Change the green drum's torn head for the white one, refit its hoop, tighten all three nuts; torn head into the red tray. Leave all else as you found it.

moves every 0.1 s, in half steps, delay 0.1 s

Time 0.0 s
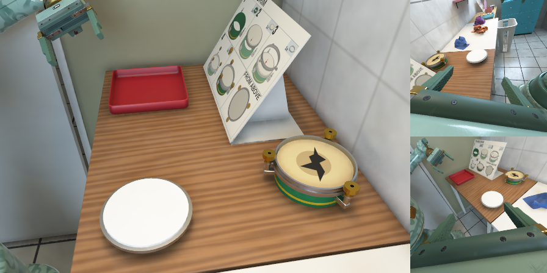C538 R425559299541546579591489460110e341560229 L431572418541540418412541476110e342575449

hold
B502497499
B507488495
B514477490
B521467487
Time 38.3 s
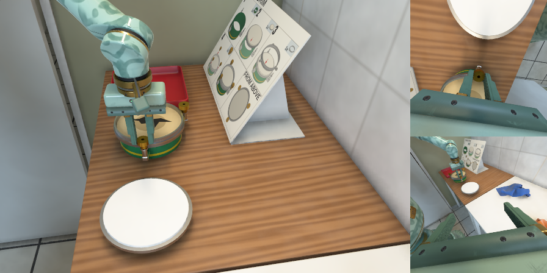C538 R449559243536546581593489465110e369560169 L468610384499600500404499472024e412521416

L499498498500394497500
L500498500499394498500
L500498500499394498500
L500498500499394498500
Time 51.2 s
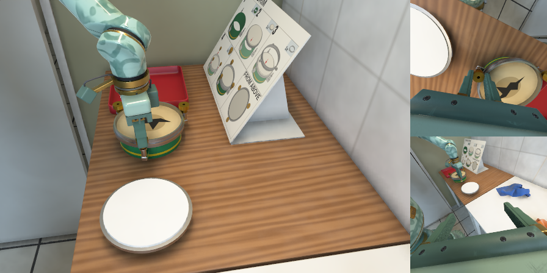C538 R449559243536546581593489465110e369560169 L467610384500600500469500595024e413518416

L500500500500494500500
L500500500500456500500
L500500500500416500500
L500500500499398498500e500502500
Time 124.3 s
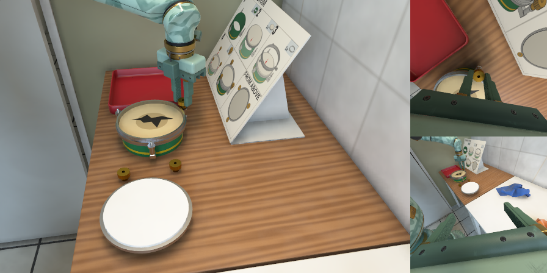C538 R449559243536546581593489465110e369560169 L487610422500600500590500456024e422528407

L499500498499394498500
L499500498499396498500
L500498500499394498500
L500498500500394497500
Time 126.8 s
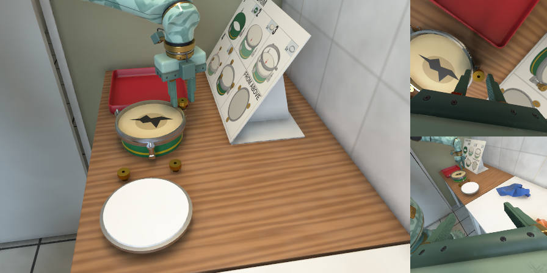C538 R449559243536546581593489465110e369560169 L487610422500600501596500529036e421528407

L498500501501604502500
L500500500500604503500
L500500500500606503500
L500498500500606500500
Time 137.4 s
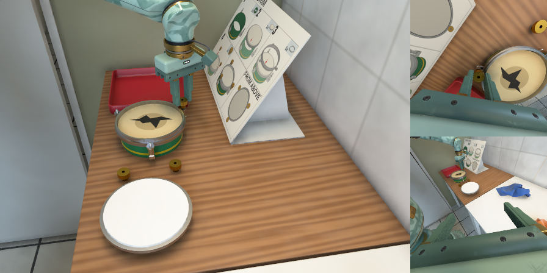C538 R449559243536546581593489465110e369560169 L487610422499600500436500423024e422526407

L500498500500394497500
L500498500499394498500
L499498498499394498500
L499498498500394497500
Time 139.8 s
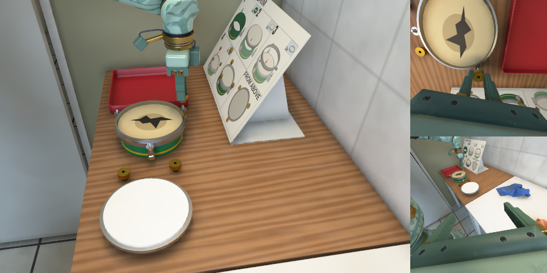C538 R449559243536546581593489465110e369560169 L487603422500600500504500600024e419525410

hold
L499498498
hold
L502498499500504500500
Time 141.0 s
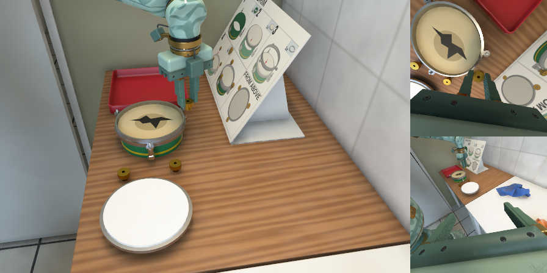C538 R449559243536546581593489465110e369560169 L492603409500600500591500541024e423524407

L515500462501598502500
L515502462501596502500
L515506462500596500500
L514512463500588500500
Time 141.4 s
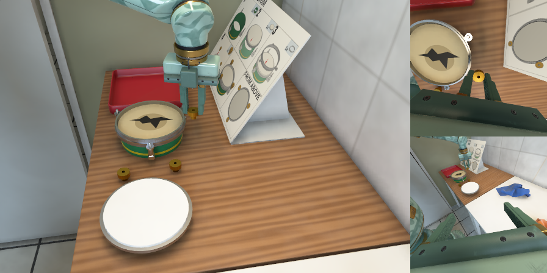C538 R449559243536546581593489465110e369560169 L495604400500600500595500469024e427524403

L512540464500556500500
L510568471502520499500
L507576484
L502566496
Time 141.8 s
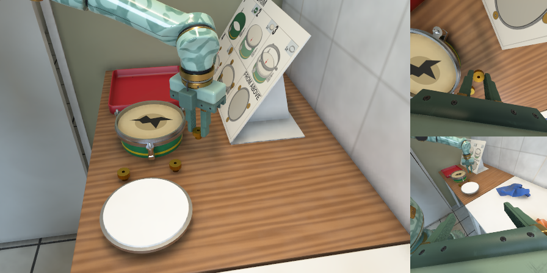C538 R449559243536546581593489465110e369560169 L498617394500600500584500446024e432531396

L498544501
L498520501500500500500
L500506500
hold
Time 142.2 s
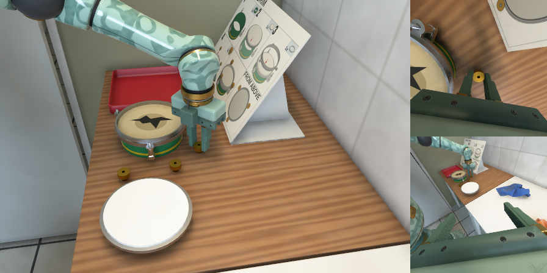C538 R449559243536546581593489465110e369560169 L498623394500600500584500446024e433536392

hold
hold
L498498501500500500512
hold
hold
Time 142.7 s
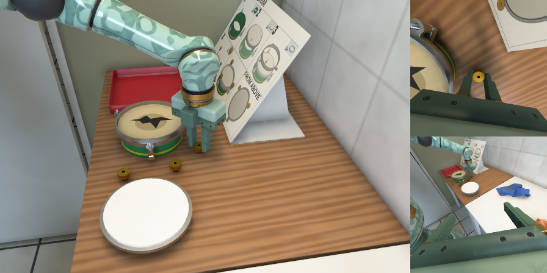C538 R449559243536546581593489465110e369560169 L498623394500600500584500446036e433536392

hold
L500492500
L499478498
L500456500501512494500
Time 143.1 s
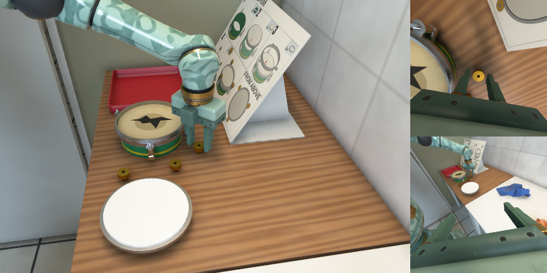C538 R449559243536546581593489465110e369560169 L497621394500600500584500446036e432534393

L503430500500534484500
L495424512501550476500
L478430531502554467500
L461450547502554465500
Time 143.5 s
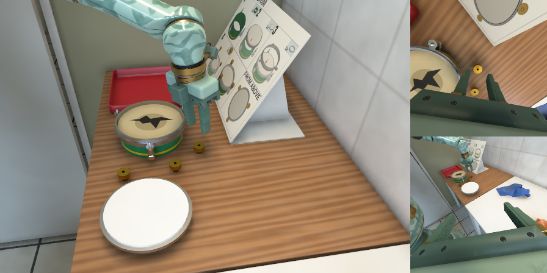C538 R449559243536546581593489465110e369560169 L496606397518598499561488422036e420525410

L447474561506552467500
L439488571512550467500
L436492573513550466500
L436492573518550465500
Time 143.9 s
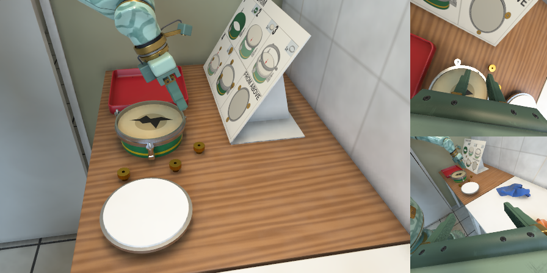C538 R449559243536546581593489465110e369560169 L484602412542591495522484404036e396519423

L437490575521548465500
L444492567519540469500
L455494552517530476500
L471496537514520483500
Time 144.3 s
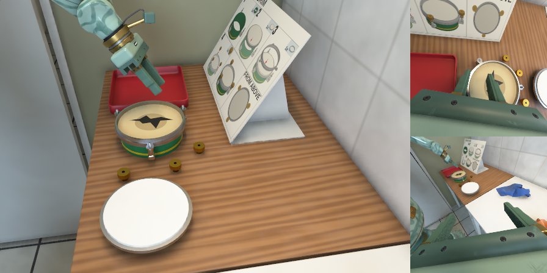C538 R449559243536546581593489465110e369560169 L472600426560580491490497401036e381513427

L487496516
hold
hold
L500500500
hold
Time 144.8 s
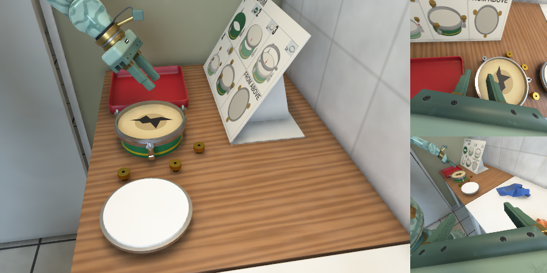C538 R449559243536546581593489465110e369560169 L470600428562578491486500401036e379512427

hold
hold
L505514496500500500482
L509528495500498500500
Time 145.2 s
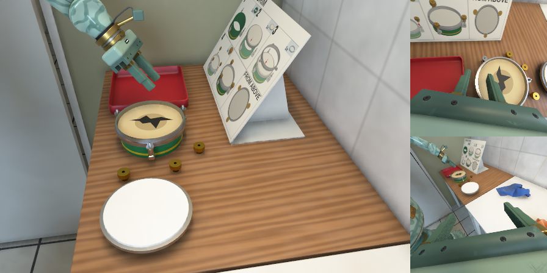C538 R449559243536546581593489465110e369560169 L471601428562578491486500401034e380513427

L510536497
L510538497500498500500
L506534498
L501526502502498499500
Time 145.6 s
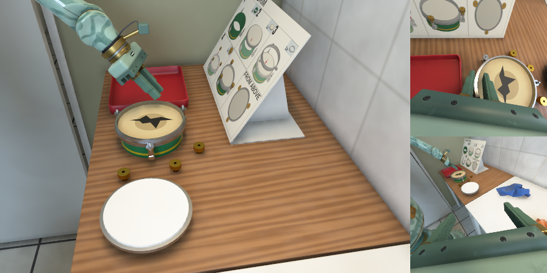C538 R449559243536546581593489465110e369560169 L473609427562578492487500401018e385518426

L500516503
L500512500500500500500
L500506500
hold
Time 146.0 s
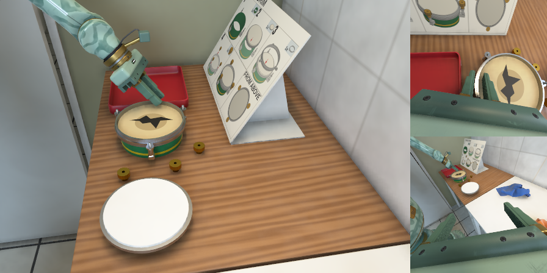C538 R449559243536546581593489465110e369560169 L473612427562578493488500401018e386519425

hold
L498500501500500500482
hold
hold
L499498498
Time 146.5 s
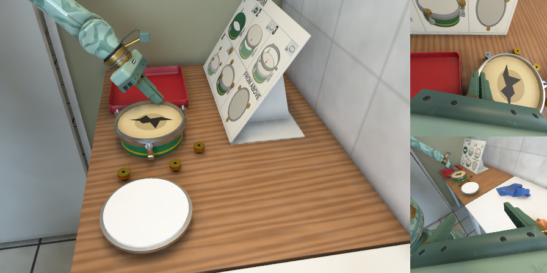C538 R449559243536546581593489465110e369560169 L473612427562578493488500401002e386519425

hold
hold
hold
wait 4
L497494497
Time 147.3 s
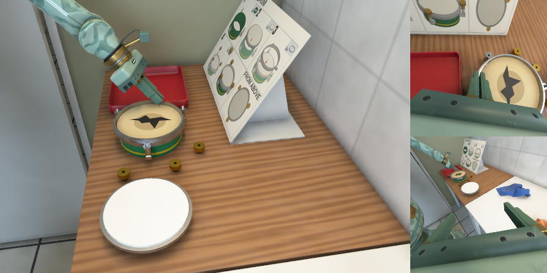C538 R449559243536546581593489465110e369560169 L473612427562578493488500401002e386519425

L497488497
L499484498
L499478498
L500472497
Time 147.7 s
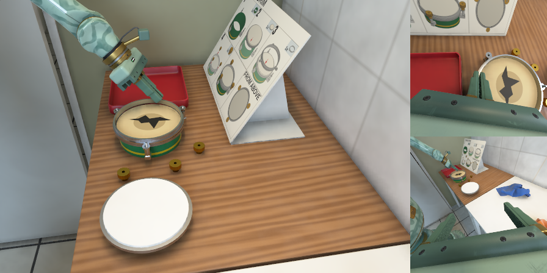C538 R449559243536546581593489465110e369560169 L473610427562578493488500401002e385517426

L500466497
L499458498
L499456498
L500462497
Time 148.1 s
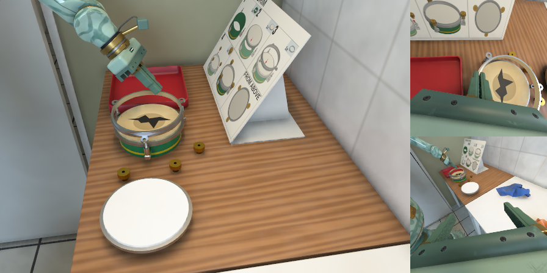C538 R449559243536546581593489465110e369560169 L473602428562578493488501401002e381514427

L500470497
L500482497
hold
hold
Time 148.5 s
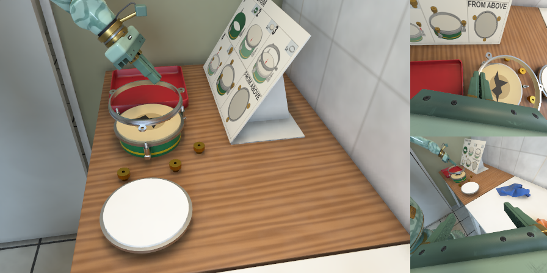C538 R449559243536546581593489465110e369560169 L473597427562578493488501401002e379512427

hold
hold
L519488485497498500500
L542476469497496500500
L560470453498494501500
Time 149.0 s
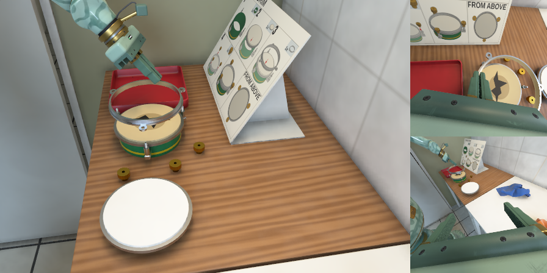C538 R449559243536546581593489465110e369560169 L476595425562578493489500401002e381513427

L571472445497492500500
L577482442499492498500e560520487
L580492440499492498500e573518482
L578494441499492498500
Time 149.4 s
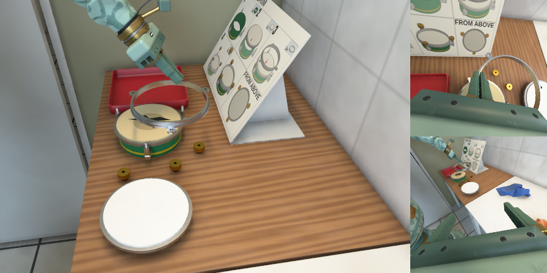C538 R449559243536546581593489465110e369560169 L491591413563578496494499400002e394517424

L579496438499492498500
L577502439499492498500
L575510444497492500500
L568532450497492500500
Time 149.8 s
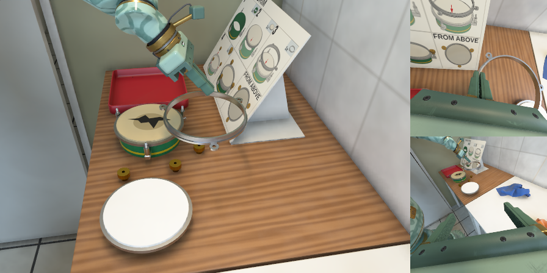C538 R449559243536546581593489465110e369561169 L509591400563577499501498400002e411522416

L559556455499492498500
L546572462499492498500
L539580468499494498500
L528580477500494500500
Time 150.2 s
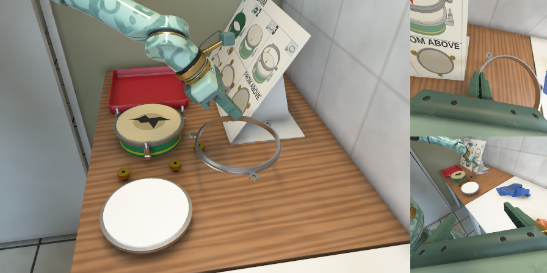C538 R449559243536546581593489465110e369561169 L521604391563577502507496400002e424533404

L517574486500496500500
L506558495
L500542500
L496520501
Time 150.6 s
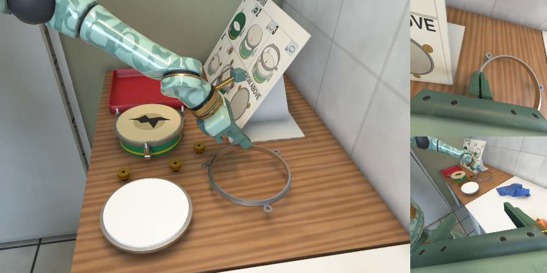C538 R449559243536546581593489465110e369561169 L525618388563577503509496401002e428541395

L497506500
hold
hold
hold
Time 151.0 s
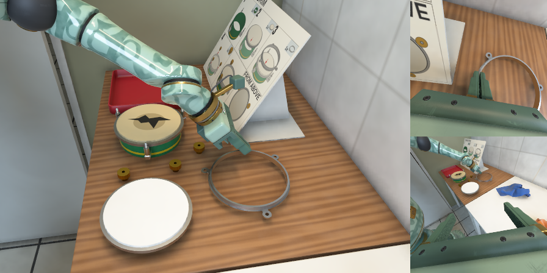C538 R449559243536546581593489465110e369561169 L525620388563577503509497400002e428541395

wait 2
L498504501
L498508501
L499510498
L499510498
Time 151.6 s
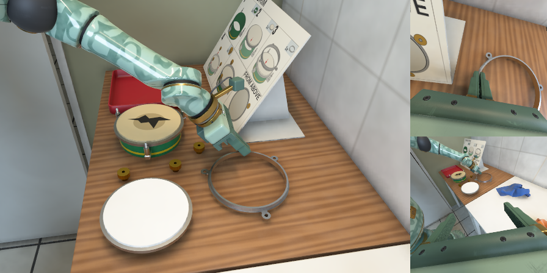C538 R449559243536546581593489465110e369561169 L525622388563577503509497400002e428542394

L500510500
L500508500
L498508501
L499510498
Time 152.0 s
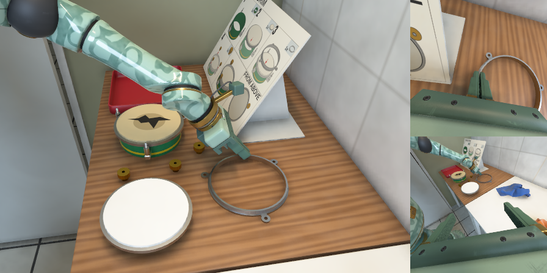C538 R449559243536546581593489465110e369561169 L525624388563577503509496401002e428544392

L499512498
L499498498
hold
hold
